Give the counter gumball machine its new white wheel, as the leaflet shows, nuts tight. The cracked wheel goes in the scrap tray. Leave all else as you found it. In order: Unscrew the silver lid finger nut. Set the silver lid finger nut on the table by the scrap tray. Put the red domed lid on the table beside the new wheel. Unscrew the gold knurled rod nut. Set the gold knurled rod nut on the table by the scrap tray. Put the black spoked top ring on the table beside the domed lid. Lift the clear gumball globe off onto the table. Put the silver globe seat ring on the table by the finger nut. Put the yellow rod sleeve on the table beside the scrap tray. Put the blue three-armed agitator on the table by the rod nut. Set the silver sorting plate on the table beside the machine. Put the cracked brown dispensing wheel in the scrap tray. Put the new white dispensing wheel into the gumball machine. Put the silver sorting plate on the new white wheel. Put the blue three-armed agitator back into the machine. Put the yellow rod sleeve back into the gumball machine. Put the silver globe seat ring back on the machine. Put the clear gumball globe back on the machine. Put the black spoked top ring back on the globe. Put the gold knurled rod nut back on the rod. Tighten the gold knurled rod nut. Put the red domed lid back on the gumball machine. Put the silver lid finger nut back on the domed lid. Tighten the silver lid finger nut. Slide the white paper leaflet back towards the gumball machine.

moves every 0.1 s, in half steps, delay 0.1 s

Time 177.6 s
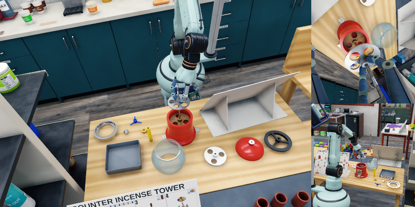C545 R506667427473594478427466441085t500386625i517509648m484508649e521575520

R497462497523502472500
R497462494525500471500
R497462494525500471500
R497460497520500475500
R497456497516500480500
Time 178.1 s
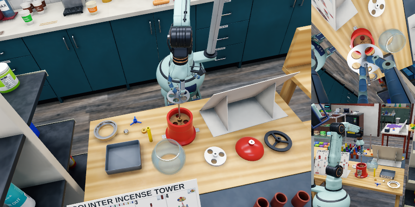C545 R506658427496600497423495437085t500386625i517509648m484508649e521576514

R499442499
R499426499
R500422500
R499428501
R485444510500498500500
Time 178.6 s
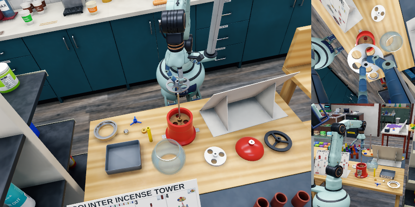C545 R506640427503600502423503437085t500386625i517509648m484508649e520577511

R470464524500494500500
R450490541499490501500
R436516553497488503500
R432544554499486504500
R436568550499484504500
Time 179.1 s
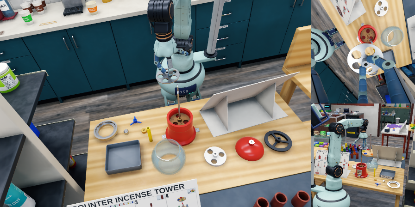C545 R493638438501600500429501430085t500386625i517509648m484508649e521575519

R445586544496484504500
R454596540496484504500
R464598532497484506500
R468606528496484504500
R474608522496484504500
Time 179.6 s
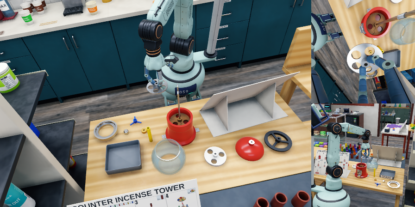C545 R481661447498600497439497421085t500386625i517509648m484508649e523574521

R479606519497484503500
R482608516497484503500
R485608513494486503500
R489610512494486503500
R490610510494484503500
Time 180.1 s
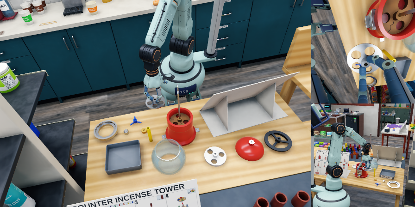C545 R476694451496600493453492412085t500386625i517509648m484508649e516577510

R495608506494484503500
R496606504494486503500
R497584503496488502500
R499560501497490500500
R500530500
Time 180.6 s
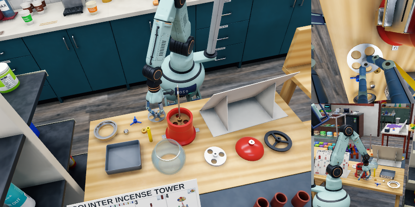C545 R474719452496599489464489407085t500386625i517509648m484508649e507584495

hold
hold
hold
hold
R500516500506500500500
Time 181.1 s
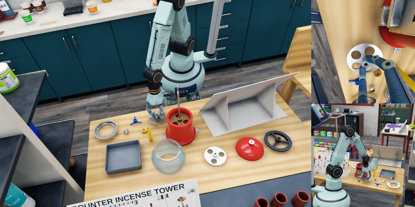C545 R474720452496599489465488407085t500386625i517509648m484508649e507584494

R500532497510500498500
R498532496508500497500
R499524499
R500518500
R500514500
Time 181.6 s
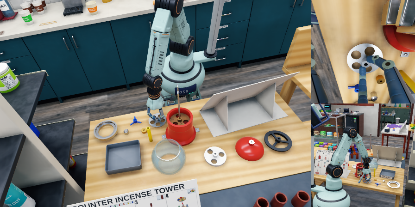C545 R474727452498600494464494407085t500386625i517509648m484508649e503588488

R500508500
hold
hold
Rt500504505i504502500m497502500
Rt500502503i503502500
Rt500495495
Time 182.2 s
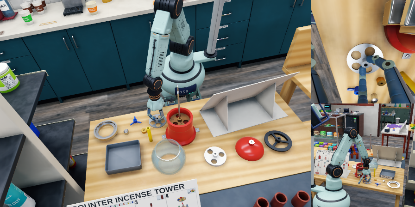C545 R474728452497600494464494407086t500387627i518509648m483508648e503589487

Rt500495495i502502500m497502500
Rt500496495i502502499m497502499
Rm497503499
Rt500498498
Rt500498498m500501499
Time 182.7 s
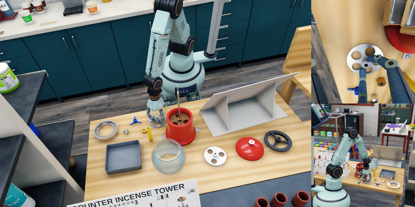C545 R474728452497600494464494407093t500384623i521511647m479511647e503589487

hold
hold
R500476500
R500448500500502500500t500499499
R503424500496508502500
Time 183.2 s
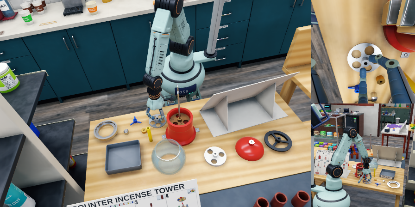C545 R474723452497600494464494407095t500382621i521512647m479512647e505586491

R508412500492514503500
R525406496489520506500t500501501
R542412493487522507500t500501501
R560420488486522509500
R575434485486522509500t500499499
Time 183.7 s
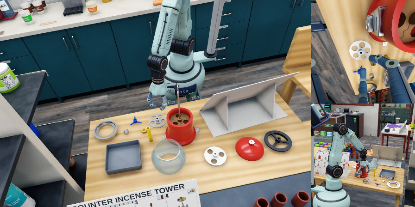C545 R481701451491598485451483415095t500382621i521512647m479512647e516577509

R583446482487524507500
R590454480489524509500
R594458473488524510500t500500501
R595466469488524510500
R585478465489522509500
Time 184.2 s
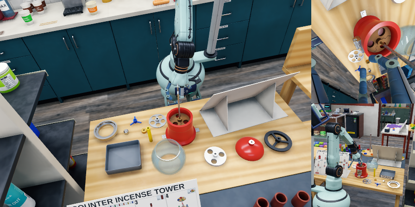C545 R504687445477595477436468430096t500381621i521512647m479512647e522574526

R571486460490518507500
R540498461492514506500
R507510463493512504500
R476522461
R456530459
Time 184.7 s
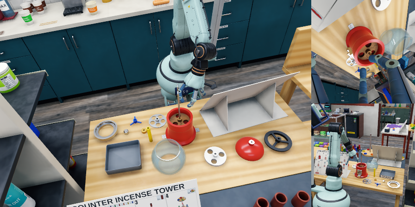C545 R514687433468591474429459443095t500382621i521512647m479512647e522575516

R454536465
R465542473
R481550485
R494554495
R500546500
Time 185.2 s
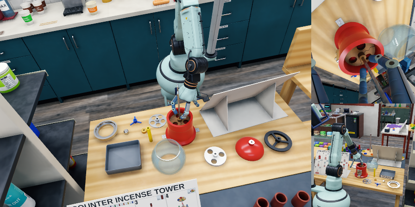C545 R506697427468591474429459443095t500382621i521512647m479512647e522579505

R501532501
R501516501
hold
Rt500499499
hold
Rt500499500
Rt500501501
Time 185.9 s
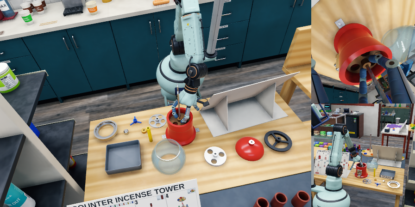C545 R507703427468591474429459443094t500383623i521512647m479512647e523581500

hold
Rt500500499
Rt500501501i497499501m503498501
Rt500501501
Rt500501501i497499501
Rt500500499i496498499m504498500
Rt500498498i495497499m504498500
Rt500498499i495497499m504498500
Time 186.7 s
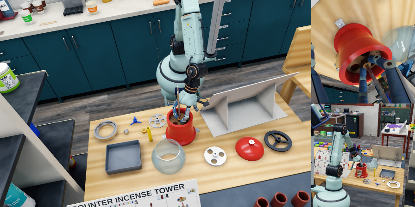C545 R507703427468591474429459443086t500388627i518510648m483510648e523581500

Rm505498499
Rt500498498i495498499m506498499
hold
hold
Ri494498498
Rt500499499
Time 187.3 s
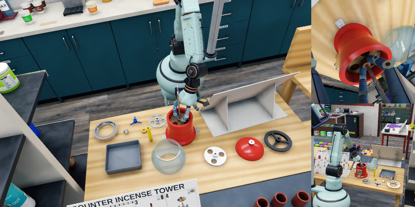C545 R507703427468591474429459443088t500382621i517509649m484509649e523581500

hold
R500498500
R500480500
R499458499
R500430500
R500410500
R500398500
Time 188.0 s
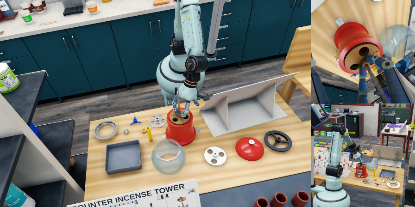C545 R507692427468591474429459443088t500382621i517508648m484508649e522578507

R500394500
R500410500503500500500
R499426499506502497500
R497446497512502487500
R496456496519500477500
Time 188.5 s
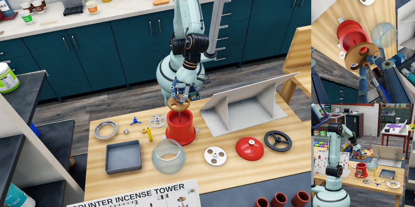C545 R506667427472593478427464441088t500382621i517508649m484508649e521574521

R496462496523500472500
R497464494525500471500
R498464496523500470500
R497464497522500471500
R497456497515500481500
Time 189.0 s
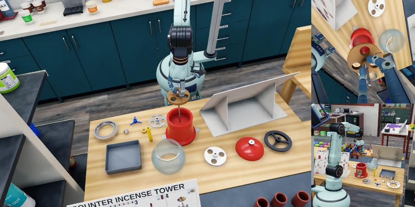C545 R506657427498600498423498437088t500382621i516509649m484509649e520576512

R499444499510502490500
R500432500
R500426500
R500428500
R497436497
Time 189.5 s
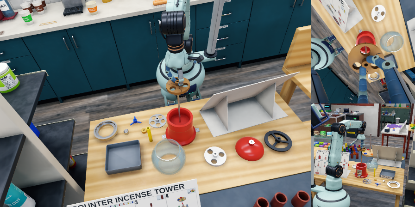C545 R506641427503600502422504437088t500382621i516509648m484509649e520577511

R481458491501502501500
R461476483500506503500
R437498471497510503500
R415514461497512503500
R408532457497514503500
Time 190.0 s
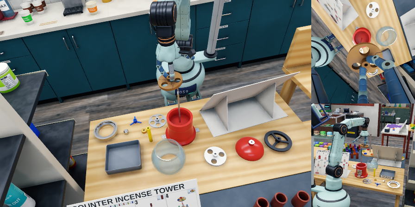C545 R496633422502600501419502441088t500382621i516508648m484508649e518578506

R410544459499514504500
R415554461497514506500
R417564463497514506500
R424568467497514506500
R427574467497514506500
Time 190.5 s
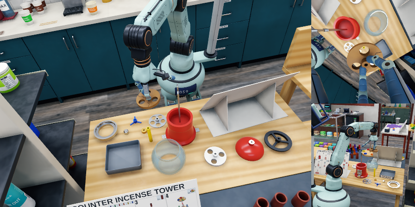C545 R470649411498600500411499454088t500382621i516508648m484508649e507587490

R431578468496514504500
R433582469496514504500
R434582471497514506500
R438586472497514506500
R441590472497514506500
